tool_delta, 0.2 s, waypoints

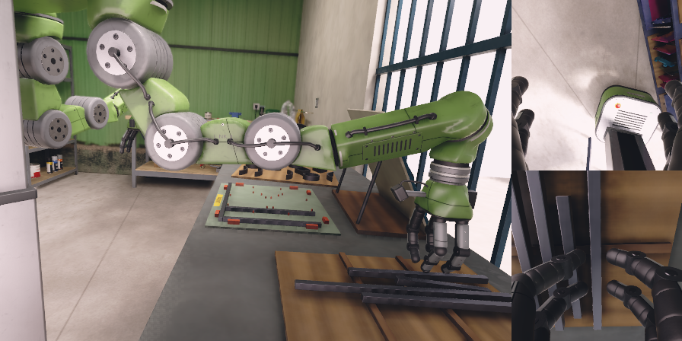R 336 260 535, 0 100 0, -1 0 100, 19, tips 18 -18 146, 18 17 147, -18 18 147, -18 -17 146. L -457 235 1294, 0 100 0, 93 0 -36, 126, tips 18 74 147, 18 -74 147, -18 -74 147, -18 74 147. Base. Camera 314, 1 21 98, 100 -7 0

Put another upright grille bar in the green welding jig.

R502502504500500500499t500500500i500500500m500499499r500500499 L500500500 B500500500
